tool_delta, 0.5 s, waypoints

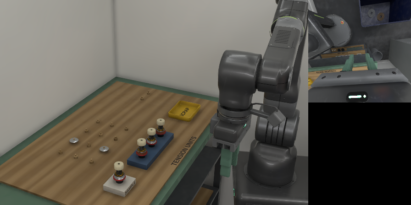R 165 536 747, 0 100 0, -47 0 -88, 36. Camera 780, 0 46 89, 100 0 0

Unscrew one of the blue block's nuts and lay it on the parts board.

R403439500500500568501
